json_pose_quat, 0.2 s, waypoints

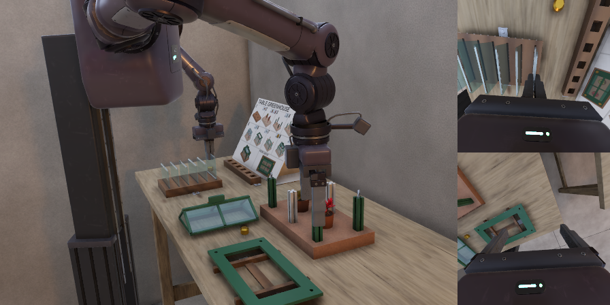R 408 -295 1082, 0 0 -100, 4 -100 0, 110. L 139 539 948, 0 0 -100, 92 40 0, 2. Base. Camera 308 -1023 1391, -6 96 -27, 100 4 -7
{"right": {"position": [0.408, -0.295, 1.082], "rotation": [0.001, -1.000, -0.022, -0.002], "gripper": 0.110}, "left": {"position": [0.139, 0.539, 0.948], "rotation": [0.002, 0.547, 0.837, 0.002], "gripper": 0.002}, "base": [0.000, 0.000, 0.000]}

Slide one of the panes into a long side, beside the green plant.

{"right": {"position": [0.407, -0.295, 1.082], "rotation": [0.003, -1.000, -0.022, -0.002]}, "left": {"position": [0.152, 0.521, 0.991], "rotation": [0.002, 0.546, 0.838, -0.003], "gripper": 0.000}}
